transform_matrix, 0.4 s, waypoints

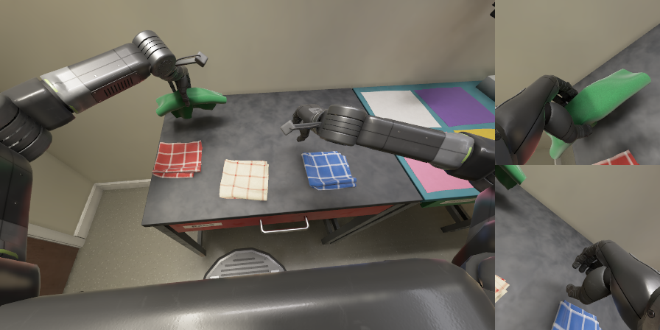R 467 -203 972, 21 0 -98, 98 0 21, 31, tips 15 24 124, 21 70 125, 4 70 125, -13 70 122, -27 72 109. L 644 153 997, 3 0 -100, -100 -2 -3, 46, tips 17 -12 125, 20 -74 126, 4 -72 126, -12 -70 122, -28 -65 110. Base. Head -5 56. Camera 73 -7 1410, 54 -5 -84, -9 -100 0
right matrix: 0.001 0.978 0.210 0.467 1.000 -0.001 0.000 -0.203 0.000 0.210 -0.978 0.972; gripper: 0.031; thumb: 0.015 0.024 0.124; index: 0.021 0.070 0.125; middle: 0.004 0.070 0.125; ring: -0.013 0.070 0.122; little: -0.027 0.072 0.109
left matrix: 0.016 -1.000 0.026 0.644 -1.000 -0.016 0.001 0.153 -0.001 -0.026 -1.000 0.997; gripper: 0.046; thumb: 0.017 -0.012 0.125; index: 0.020 -0.074 0.126; middle: 0.004 -0.072 0.126; ring: -0.012 -0.070 0.122; little: -0.028 -0.065 0.110
base: 0.000 0.000 0.000
head: -0.087 0.976

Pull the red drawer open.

right matrix: 0.001 0.978 0.211 0.467 1.000 -0.001 0.001 -0.203 0.002 0.211 -0.978 0.973; gripper: 0.032; thumb: 0.015 0.023 0.124
left matrix: 0.008 -1.000 0.016 0.605 -1.000 -0.008 0.002 0.153 -0.002 -0.016 -1.000 1.014; gripper: 0.031; thumb: 0.019 -0.058 0.111; index: 0.020 -0.048 0.118; middle: 0.004 -0.057 0.121; ring: -0.012 -0.065 0.120; little: -0.028 -0.064 0.110
head: -0.085 0.976
